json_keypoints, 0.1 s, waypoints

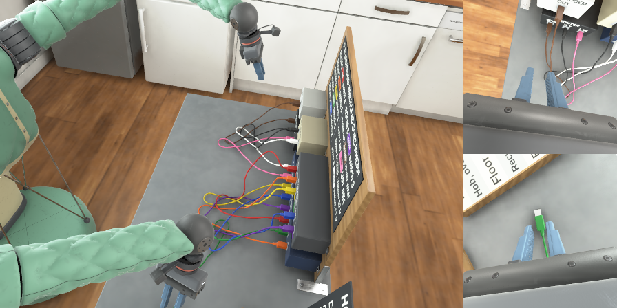R 819 -356 41, -13 -48 -87, -96 27 0, 22. L 887 416 213, 39 2 -92, 6 -100 0, 22. Camera 960 -644 902, -9 68 -72, 97 22 8
{"right": {"points": [835.1, -298.4, 144.7, 839.4, -361.9, 40.8, 799.0, -350.6, 40.7]}, "left": {"points": [840.3, 413.1, 323.8, 888.5, 394.7, 213.4, 886.0, 436.6, 213.3]}}

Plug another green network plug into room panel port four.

{"right": {"points": [834.0, -306.6, 126.7, 837.7, -370.2, 22.8, 797.4, -358.5, 22.7]}, "left": {"points": [840.3, 414.1, 323.9, 888.6, 395.5, 213.6, 885.8, 437.4, 213.3]}}
